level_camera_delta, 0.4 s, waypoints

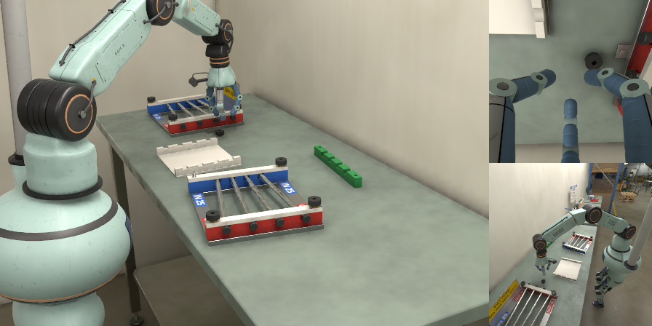R -84 535 1788, 3 100 4, 9 -4 99, 39, tips 0 -28 146, 23 13 147, -24 14 147. Base. Camera 623, -1 37 93, 100 4 0

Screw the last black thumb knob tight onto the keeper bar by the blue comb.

R485527535494461502501t500500500i500500500m500500500 B500500500
